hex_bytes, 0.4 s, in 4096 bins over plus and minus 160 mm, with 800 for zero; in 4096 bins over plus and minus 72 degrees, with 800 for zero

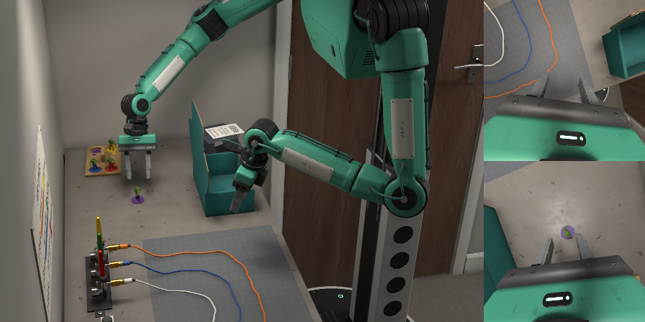R -302 1066 1795, 3 91 -42, -100 0 -8, 46. L 0 986 1531, -26 96 9, 31 0 95, 60. Base. Camera 1966, 0 49 87, 100 -1 0

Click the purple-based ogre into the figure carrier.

7E281F94F800800800956800800800800800800735800800800
